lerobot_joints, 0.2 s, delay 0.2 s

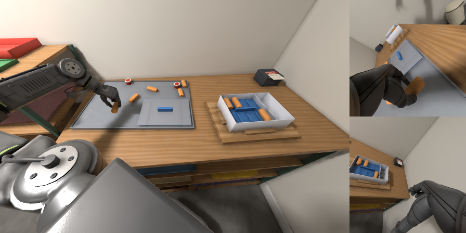R joints 15 132 18 108 -55 70 -154, 398 -315 390, 0 0 -100, 100 0 0, 81, tips 13 -10 103, 18 89 104, 3 90 105, -11 90 102, -24 88 86. L joints 84 116 -85 107 121 -68 -69, 307 508 85, 5 11 -99, -61 79 5, 13, tips 13 -21 105, 13 -57 105, 6 -36 56, -8 -34 51, -17 -33 46. Torso joints 622. Base. Head 33 48. Camera 116 44 470, 56 36 -75, 54 -84 0
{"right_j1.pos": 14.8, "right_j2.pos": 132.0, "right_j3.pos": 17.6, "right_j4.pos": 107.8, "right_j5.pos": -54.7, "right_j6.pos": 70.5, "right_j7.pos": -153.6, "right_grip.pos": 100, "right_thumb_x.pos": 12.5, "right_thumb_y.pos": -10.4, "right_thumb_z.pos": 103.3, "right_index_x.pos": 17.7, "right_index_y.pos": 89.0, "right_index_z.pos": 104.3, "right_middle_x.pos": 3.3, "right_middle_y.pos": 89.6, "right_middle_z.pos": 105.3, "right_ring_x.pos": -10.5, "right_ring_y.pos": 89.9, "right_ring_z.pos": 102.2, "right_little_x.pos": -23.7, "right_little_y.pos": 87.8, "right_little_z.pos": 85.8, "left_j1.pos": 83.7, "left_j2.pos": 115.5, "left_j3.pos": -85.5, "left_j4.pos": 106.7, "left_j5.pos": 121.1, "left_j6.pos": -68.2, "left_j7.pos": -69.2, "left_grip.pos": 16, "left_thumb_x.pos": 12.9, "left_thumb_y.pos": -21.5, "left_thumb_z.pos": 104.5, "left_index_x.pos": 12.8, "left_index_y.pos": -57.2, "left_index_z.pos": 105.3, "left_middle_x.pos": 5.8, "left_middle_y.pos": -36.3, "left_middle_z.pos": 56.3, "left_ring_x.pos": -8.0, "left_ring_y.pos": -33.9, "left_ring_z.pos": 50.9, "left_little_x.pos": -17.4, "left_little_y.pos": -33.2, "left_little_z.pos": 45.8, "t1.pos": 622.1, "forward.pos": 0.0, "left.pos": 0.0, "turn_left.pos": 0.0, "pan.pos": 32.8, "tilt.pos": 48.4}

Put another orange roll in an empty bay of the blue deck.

{"right_j1.pos": 14.8, "right_j2.pos": 132.0, "right_j3.pos": 17.6, "right_j4.pos": 107.7, "right_j5.pos": -54.7, "right_j6.pos": 70.5, "right_j7.pos": -153.6, "right_grip.pos": 100, "right_thumb_x.pos": 12.5, "right_thumb_y.pos": -10.3, "right_thumb_z.pos": 103.3, "right_index_x.pos": 17.8, "right_index_y.pos": 89.0, "right_index_z.pos": 104.3, "right_middle_x.pos": 3.3, "right_middle_y.pos": 89.6, "right_middle_z.pos": 105.3, "right_ring_x.pos": -10.6, "right_ring_y.pos": 89.9, "right_ring_z.pos": 102.2, "right_little_x.pos": -23.7, "right_little_y.pos": 87.8, "right_little_z.pos": 85.8, "left_j1.pos": 80.4, "left_j2.pos": 102.6, "left_j3.pos": -69.5, "left_j4.pos": 116.4, "left_j5.pos": 112.7, "left_j6.pos": -76.1, "left_j7.pos": -39.9, "left_grip.pos": 0, "left_thumb_x.pos": 13.9, "left_thumb_y.pos": -34.3, "left_thumb_z.pos": 101.5, "left_index_x.pos": 14.4, "left_index_y.pos": -44.8, "left_index_z.pos": 102.2, "left_middle_x.pos": 5.8, "left_middle_y.pos": -36.8, "left_middle_z.pos": 53.6, "left_ring_x.pos": -8.0, "left_ring_y.pos": -34.4, "left_ring_z.pos": 48.3, "left_little_x.pos": -17.3, "left_little_y.pos": -33.1, "left_little_z.pos": 44.7, "t1.pos": 622.1, "forward.pos": -0.1, "left.pos": 0.0, "turn_left.pos": 0.0, "pan.pos": 32.8, "tilt.pos": 48.3}
